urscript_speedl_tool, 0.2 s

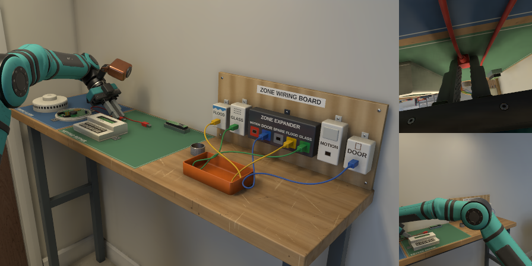R -280 431 1290, 59 67 -45, 60 0 80, 13. Camera 447, 0 36 93, 100 -1 0

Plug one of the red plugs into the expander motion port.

speedl(in_tool([-0.006, -0.001, 0.003, 0.00, 0.00, 0.00]), a=5)
rq_move(254)
